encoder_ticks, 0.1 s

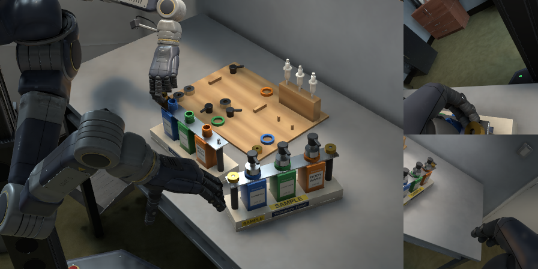R joints 106 57 -40 99 81 -108 -35, 270 -521 384, 0 0 -100, 98 20 0, 96, tips 15 -12 123, 21 106 124, 4 106 125, -13 107 122, -28 104 102. L joints 72 55 -106 100 90 -78 -87, 310 167 145, 0 0 -100, 45 90 0, 21, tips 16 -29 124, 24 -65 125, 7 -65 125, -10 -40 62, -21 -39 57. Torso joints 704. Base. Camera 212 -1287 1160, 11 77 -63, 98 -19 -7
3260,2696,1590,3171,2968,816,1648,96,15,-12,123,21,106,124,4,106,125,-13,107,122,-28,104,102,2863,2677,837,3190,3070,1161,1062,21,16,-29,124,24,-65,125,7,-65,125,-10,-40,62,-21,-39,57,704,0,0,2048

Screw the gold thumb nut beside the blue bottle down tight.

3259,2696,1590,3171,2966,817,1648,96,15,-12,123,21,106,124,4,106,125,-13,107,122,-28,104,102,2729,2708,864,3125,3108,1066,901,6,16,-39,122,23,-59,124,6,-59,123,-10,-40,59,-20,-39,55,705,0,0,2048
